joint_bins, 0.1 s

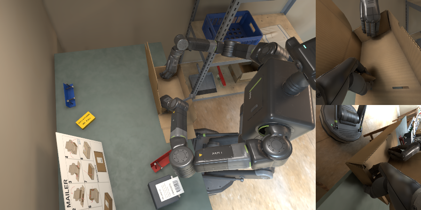R joints 26 41 -23 91 68 -80 -112, 483 -283 838, 57 -7 -82, -41 84 -35, 28, tips 15 35 124, 21 81 125, 4 76 125, -13 74 122, -29 68 110. L joints 69 20 -102 97 40 -48 55, 411 -55 815, -7 -1 -100, -74 67 5, 0, tips 14 -32 123, 20 -44 123, 5 -45 123, -12 -46 120, -27 -48 109. Torso joints 342. Base. Camera 429 549 1960, 3 -47 -88, -97 -23 9

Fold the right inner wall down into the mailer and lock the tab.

128 128 128 128 128 128 128 0 128 129 127 128 128 128 128 125 126 128 125 127 127 131 129 128 128 128 128 128 128 128 0 128 128 128 128 128 128 128 128 128 128 128 128 128 128 128 128 128 128 128
